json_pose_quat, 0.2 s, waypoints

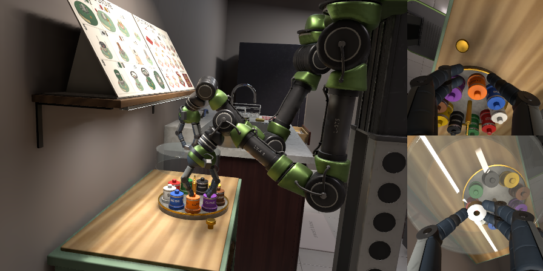R 535 -86 220, 0 0 -100, -92 39 0, 20, tips 0 -18 144, 12 19 146, -12 19 146. L 443 143 120, 0 -1 -100, 95 33 -1, 38, tips 0 28 145, 12 -27 146, -12 -27 147. Base. Camera 294 1088 477, 15 -97 -18, -99 -16 5
{"right": {"position": [0.535, -0.086, 0.220], "rotation": [0.003, 0.552, -0.834, 0.001], "gripper": 0.020, "thumb": [0.000, -0.018, 0.144], "index": [0.012, 0.019, 0.146], "middle": [-0.012, 0.019, 0.146]}, "left": {"position": [0.443, 0.143, 0.120], "rotation": [0.001, 0.581, 0.814, -0.004], "gripper": 0.038, "thumb": [0.000, 0.028, 0.145], "index": [0.012, -0.027, 0.146], "middle": [-0.012, -0.027, 0.147]}, "base": [0.000, 0.000, 0.000]}

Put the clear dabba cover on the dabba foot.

{"right": {"position": [0.506, -0.028, 0.197], "rotation": [0.002, 0.552, -0.834, -0.001], "gripper": 0.006, "thumb": [0.000, 0.003, 0.135], "index": [0.012, 0.003, 0.140], "middle": [-0.012, 0.001, 0.139]}, "left": {"position": [0.420, 0.163, 0.120], "rotation": [-0.001, 0.581, 0.814, -0.004], "thumb": [0.000, 0.029, 0.146], "index": [0.012, -0.027, 0.147]}}
